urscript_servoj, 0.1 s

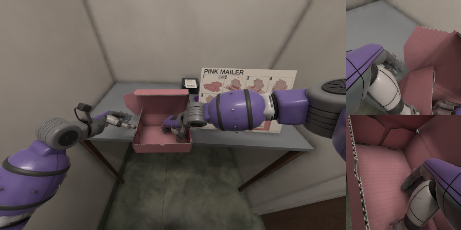R joints 119 25 -115 98 59 -32 40, 518 35 17, 1 1 -100, 61 79 1, 62, tips 14 6 124, 21 83 125, 4 83 125, -13 85 122. L joints 30 37 4 128 43 -67 82, 504 205 120, 34 -76 -55, -81 -53 23, 74, tips 16 -2 125, 21 -91 126, 4 -91 126, -13 -92 122. Torso joints 372. Base. Head 4 44. Camera 183 5 476, 72 4 -69, 6 -100 0
servoj([2.0803, 0.4349, -2.0084, 1.7117, 1.0343, -0.5606, 0.6974]) # right
rq_move(90) # right
set_thumb([0.014, 0.006, 0.124]) # right
set_index([0.021, 0.083, 0.125]) # right
set_middle([0.004, 0.083, 0.125]) # right
set_ring([-0.013, 0.085, 0.122]) # right
servoj([0.5235, 0.6465, 0.0758, 2.2416, 0.7530, -1.1739, 1.4245]) # left
rq_move(59) # left
set_thumb([0.016, -0.002, 0.125]) # left
set_index([0.021, -0.091, 0.126]) # left
set_middle([0.004, -0.091, 0.126]) # left
set_ring([-0.013, -0.092, 0.122]) # left
set_torso([0.372])
set_base([0.000, 0.000, 0.0000])
set_head([0.0613, 0.7655])

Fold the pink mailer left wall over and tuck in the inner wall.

servoj([2.0455, 0.4317, -2.0195, 1.6900, 1.0039, -0.5484, 0.7041]) # right
rq_move(129) # right
set_thumb([0.015, 0.015, 0.124]) # right
set_index([0.021, 0.080, 0.125]) # right
set_middle([0.003, 0.083, 0.125]) # right
servoj([0.6148, 0.6172, -0.0135, 2.2340, 0.6721, -1.3101, 1.5372]) # left
rq_move(60) # left
set_thumb([0.016, -0.002, 0.124]) # left
set_ring([-0.013, -0.093, 0.122]) # left
set_base([0.000, 0.000, -0.0001])
